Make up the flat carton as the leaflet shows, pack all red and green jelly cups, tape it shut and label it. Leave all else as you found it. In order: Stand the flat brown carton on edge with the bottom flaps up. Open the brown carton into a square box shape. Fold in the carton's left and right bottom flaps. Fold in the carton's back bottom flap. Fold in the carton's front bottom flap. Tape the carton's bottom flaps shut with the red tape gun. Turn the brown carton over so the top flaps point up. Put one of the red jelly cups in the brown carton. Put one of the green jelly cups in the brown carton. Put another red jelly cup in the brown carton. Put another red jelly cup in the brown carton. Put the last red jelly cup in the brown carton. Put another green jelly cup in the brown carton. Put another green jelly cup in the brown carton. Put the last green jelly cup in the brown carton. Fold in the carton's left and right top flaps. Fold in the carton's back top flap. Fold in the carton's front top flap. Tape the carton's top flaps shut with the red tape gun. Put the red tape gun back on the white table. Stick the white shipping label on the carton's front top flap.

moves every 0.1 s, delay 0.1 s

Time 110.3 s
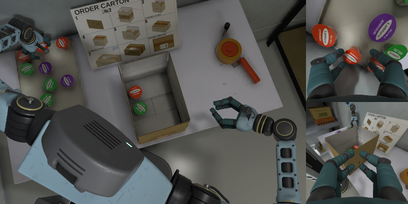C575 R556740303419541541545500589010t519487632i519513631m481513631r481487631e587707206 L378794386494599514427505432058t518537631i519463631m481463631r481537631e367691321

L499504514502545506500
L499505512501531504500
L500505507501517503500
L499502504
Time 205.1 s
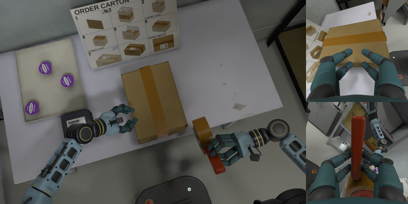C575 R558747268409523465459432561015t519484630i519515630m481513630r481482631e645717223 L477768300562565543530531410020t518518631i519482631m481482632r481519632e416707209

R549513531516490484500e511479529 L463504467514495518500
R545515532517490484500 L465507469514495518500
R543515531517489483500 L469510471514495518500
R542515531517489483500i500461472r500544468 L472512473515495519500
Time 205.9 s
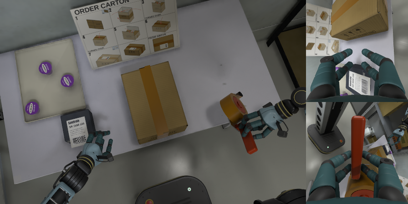C575 R590760291438569462422441520015t519484630i519515630m481513630r481482631e650705240 L453775281523564573517572432020t518518631i519482631m481482631r481519632e410702182

R542522533517490483500 L473515476515494519500
R543524534517490483500 L473515476515494519500
R543527535517490483500 L477513479514495517500
R544529536517490483500 L481510482511496514500
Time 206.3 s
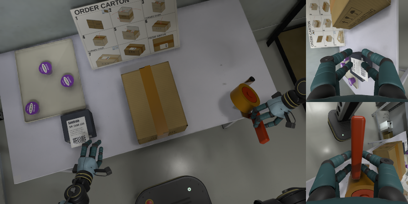C575 R604768301455583468412453503015t519484630i519515630m481514630r481482631e649701247 L445779274507555583505583444020t518518631i519482631m481482631r481519632e414706171

R544533536517490483500 L488506488508497509500
R544535537517490483500
R544537537518490483500 L498501498502499502500
R544538537518490483500
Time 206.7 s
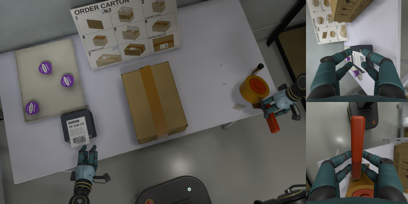C575 R619781313475595480405472485015t519484630i519515630m481514630r481483630e645707252 L442781272501550587500587450020t518518631i519482631m481482631r481519632e415708168

R545538537518490483500
R544538536517490483500
R536530530514492485500
R525520521511494489500
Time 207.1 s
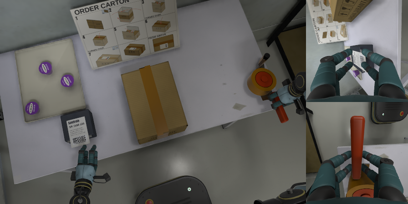C575 R634795325494600495405493471015t519484630i519515630m481514631r481483630e639713256 L442781272501550587500587450020t518518631i519482631m481482631r481519632e415708168

R514509511
hold
Rm500462473
hold
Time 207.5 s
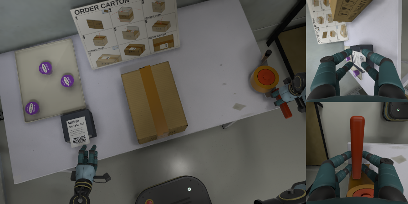C575 R637798328500600499405500468015t519484630i519515630m481514631r481483630e638715257 L442781272501550587500587450020t518518631i519482631m481482631r481519632e415708168

hold
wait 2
B503497507
B510491522
B519484541
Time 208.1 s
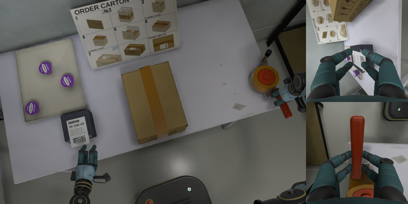C575 R636797330500600500406500467015t519484630i519515630m481514631r481483630e637715261 L442781271499550587500587450020t518518631i519482631m481482631r481519632e417708167

B526478554
B529476560
B528477558
B523481549
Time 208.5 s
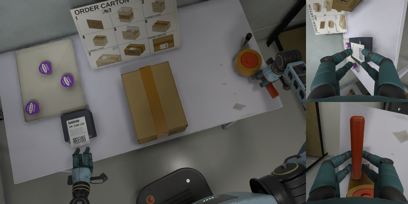C575 R618798358500600499412500453015t519484630i519515630m481514631r481483630e628715290 L435781269486550585508587451020t518518631i519482631m481482631r481519632e427708162

B514487532
L499499494
R501495496502500501500
hold
